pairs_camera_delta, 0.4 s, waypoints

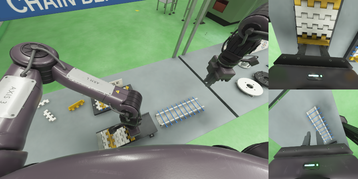R 365 -36 528, 1 57 82, -9 82 -57, 19. L -13 218 581, 1 57 83, -37 -76 53, 44. Base. Camera 663, 0 -56 -83

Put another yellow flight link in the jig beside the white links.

R: position x=+0 y=+0 z=+0 | L: position x=-7 y=+1 z=-1 rotation rx=+0.0 ry=-0.1 rz=+0.1 grip=-10
